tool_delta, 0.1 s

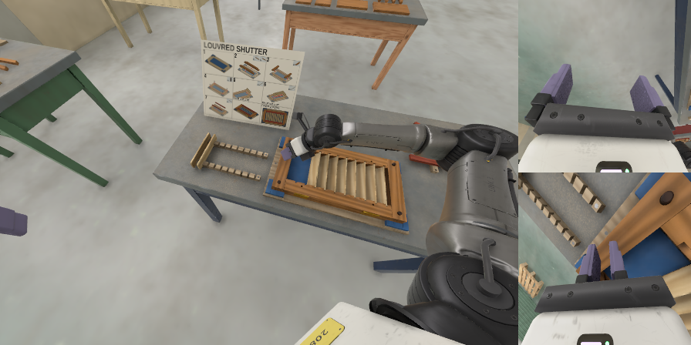R 105 514 376, -52 84 15, 74 36 56, 18. L -457 298 43, 0 100 0, 84 0 55, 94. Base. Head -33 60. Camera 587, 0 87 50, 100 0 0

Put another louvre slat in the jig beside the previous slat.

R519472517495493466500 L500500500500500500500 B500500500
